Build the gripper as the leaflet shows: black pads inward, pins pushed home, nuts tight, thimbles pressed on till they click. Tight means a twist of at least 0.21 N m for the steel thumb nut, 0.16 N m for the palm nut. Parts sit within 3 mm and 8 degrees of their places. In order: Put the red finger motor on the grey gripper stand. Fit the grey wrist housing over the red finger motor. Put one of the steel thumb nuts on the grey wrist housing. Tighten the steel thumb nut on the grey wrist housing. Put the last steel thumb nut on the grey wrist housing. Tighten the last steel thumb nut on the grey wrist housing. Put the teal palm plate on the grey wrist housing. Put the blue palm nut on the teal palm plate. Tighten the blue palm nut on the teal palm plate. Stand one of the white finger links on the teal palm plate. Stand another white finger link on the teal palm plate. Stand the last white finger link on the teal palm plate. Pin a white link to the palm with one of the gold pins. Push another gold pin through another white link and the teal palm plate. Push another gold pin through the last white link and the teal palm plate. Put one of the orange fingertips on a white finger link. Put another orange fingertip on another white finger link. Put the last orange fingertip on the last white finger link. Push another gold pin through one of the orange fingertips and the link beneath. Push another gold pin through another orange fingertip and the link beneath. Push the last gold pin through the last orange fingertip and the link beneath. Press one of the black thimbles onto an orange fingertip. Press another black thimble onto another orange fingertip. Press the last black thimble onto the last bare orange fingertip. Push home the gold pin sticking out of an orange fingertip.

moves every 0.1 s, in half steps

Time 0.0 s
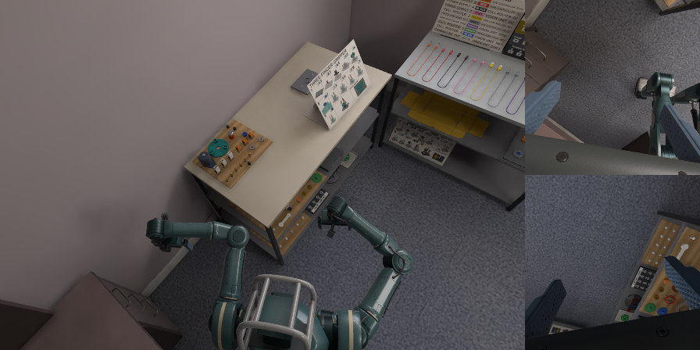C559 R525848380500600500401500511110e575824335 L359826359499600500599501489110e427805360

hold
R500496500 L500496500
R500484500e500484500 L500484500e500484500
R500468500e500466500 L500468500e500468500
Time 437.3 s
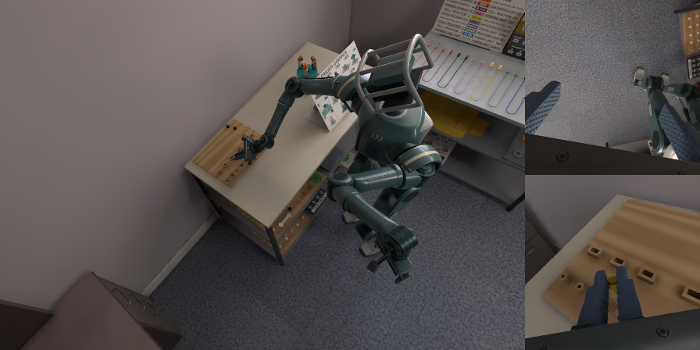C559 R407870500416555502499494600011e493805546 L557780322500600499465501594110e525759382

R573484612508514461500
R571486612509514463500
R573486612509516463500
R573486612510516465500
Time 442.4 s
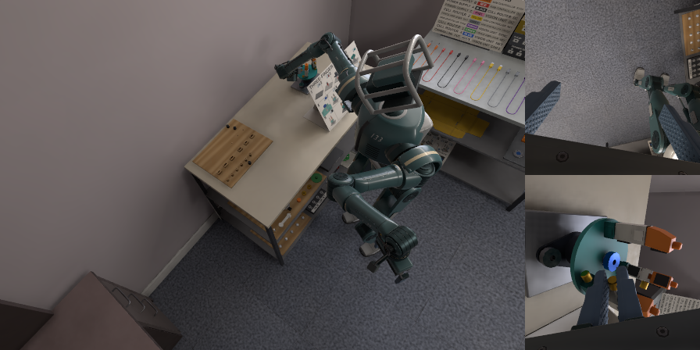C559 R503856632544560566511423563011e538779585 L557780322500600499465501594110e525759382

R513500499
R512500497
R510500498
R506500499
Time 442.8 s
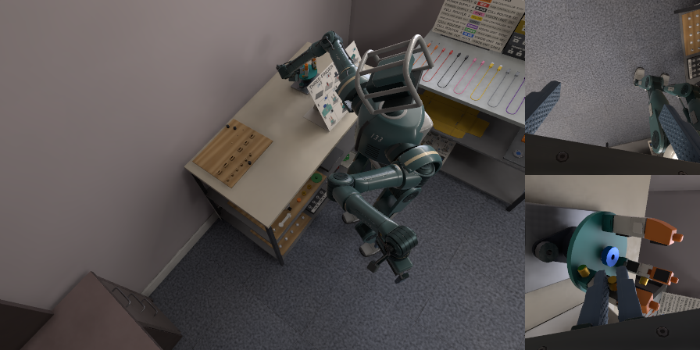C559 R505856632544560566511423563011e540778586 L557780322500600499465501594110e525759382

hold
hold
hold
hold
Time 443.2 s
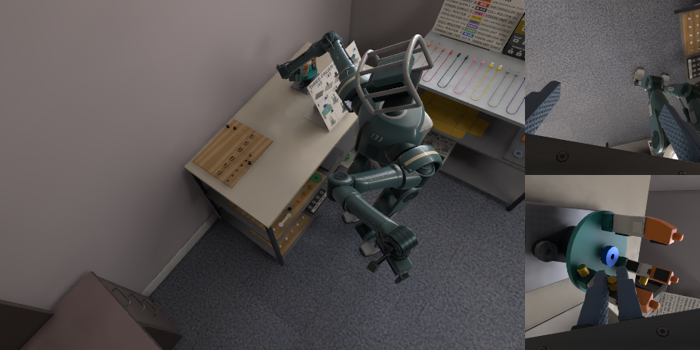C559 R506856632544560566511423563011e540778586 L557780322500600499465501594110e525759382

R502500499500494500500
R503500497500488500500
R505500496500484500500
R505500496500482500500
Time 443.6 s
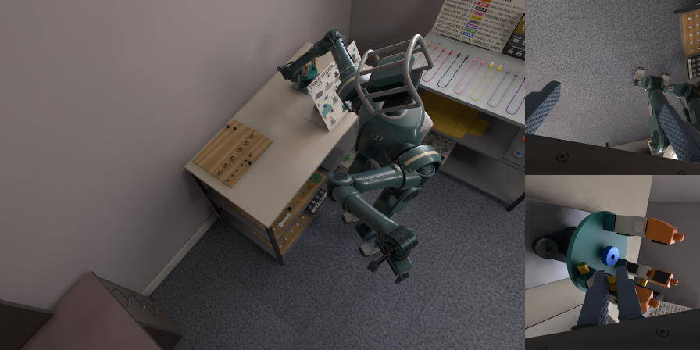C559 R506856631539560569506423563011e542776586 L557780322500600499465501594110e525759382

R504500498500486500500
hold
hold
hold
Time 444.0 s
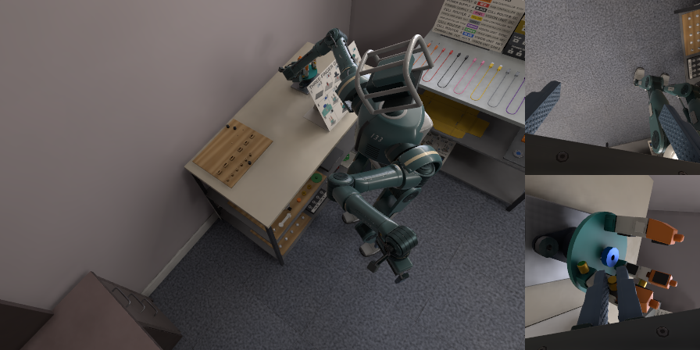C559 R507856631535560572502423564011e545775587 L557780322500600499465501594110e525759382

R500500500500504500500
R501500502500512500500
R501500502500518500500
R501502502500520500500
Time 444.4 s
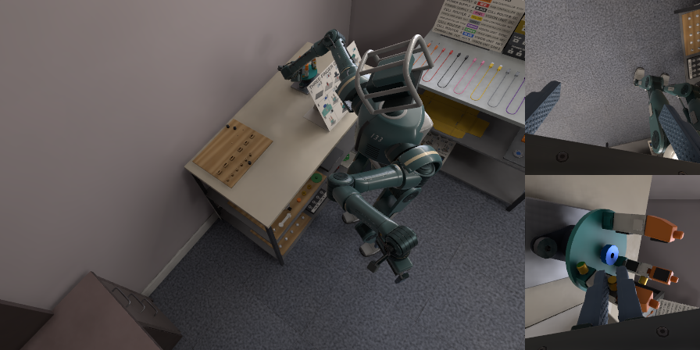C559 R507856631542560568508423563011e542776586 L557780322500600499465501594110e525759382

R501500502500518500500
R501500502500512500500
R499500503500508500500
R499500503500508500500
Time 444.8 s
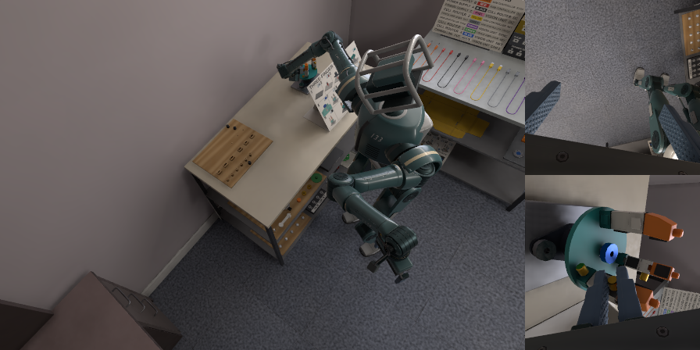C559 R506856632547560564514423562011e539778586 L557780322500600499465501594110e525759382

R498502501
hold
hold
hold
R500500500498502501500
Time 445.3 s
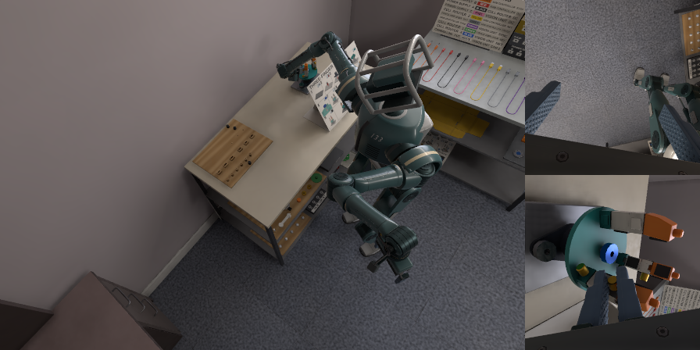C559 R506856632548560564515423562011e538778585 L557780322500600499465501594110e525759382

R501500502498504501500
R499500503500506500500
R498500501500506500500
R498500501500506500500
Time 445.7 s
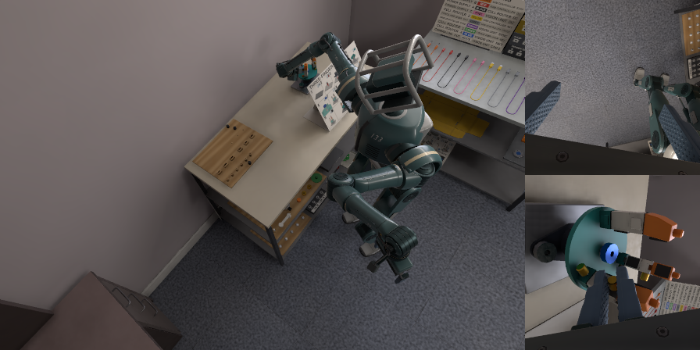C559 R506856632550561561517423562011e537779585 L557780322501600499465501594110e525759382

hold
hold
hold
R500500500500500500515
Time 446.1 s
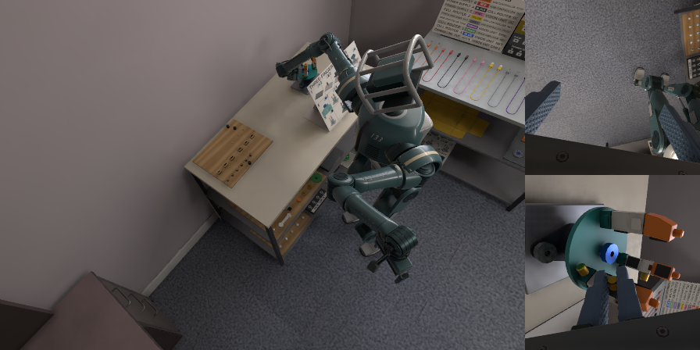C559 R506856632551561561518423562011e537779585 L557780322500600499465501594110e525759382

R500500500500500500509
hold
hold
hold
hold
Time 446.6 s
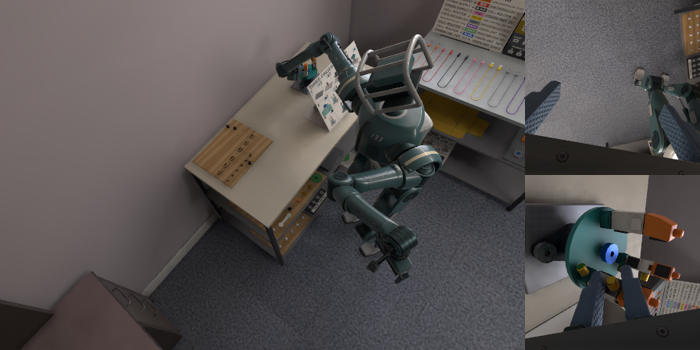C559 R506856632551561561518423562020e537779585 L557780322500600499465501594110e525759382

R493492490
R482482475
R466484454498502505500
R453492431498504510500
